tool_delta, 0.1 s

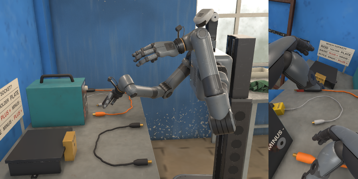R -193 557 1398, -59 77 -25, -10 24 97, 96, tips 17 -13 122, 29 106 123, 6 107 124, -13 40 67. L 41 197 1014, -69 60 39, 64 27 72, 96, tips 17 13 122, 29 -106 123, 6 -107 125, -18 -107 121. Base. Camera 631, -1 31 95, 100 2 0

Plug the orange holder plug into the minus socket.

R498501501500500500500t500500500m500500500r500500500 L500500500
